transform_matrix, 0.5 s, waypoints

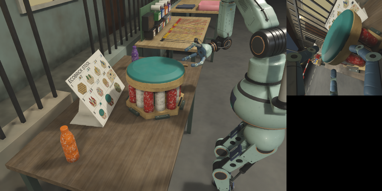R 344 -130 244, 71 68 -21, -16 -14 -98, 89, tips 0 -53 146, 47 25 146, -46 24 147. Base. Camera 186 1024 724, 30 -79 -54, -94 -34 -4
matrix: 0.688 -0.160 0.707 0.344 -0.725 -0.136 0.675 -0.130 -0.012 -0.978 -0.210 0.244; gripper: 0.089; thumb: 0.000 -0.053 0.146; index: 0.047 0.025 0.146; middle: -0.046 0.024 0.147
base: 0.000 0.000 0.000

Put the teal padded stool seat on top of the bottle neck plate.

matrix: 0.691 -0.160 0.705 0.324 -0.723 -0.136 0.677 -0.147 -0.012 -0.978 -0.210 0.272; index: 0.046 0.026 0.146; middle: -0.046 0.026 0.147
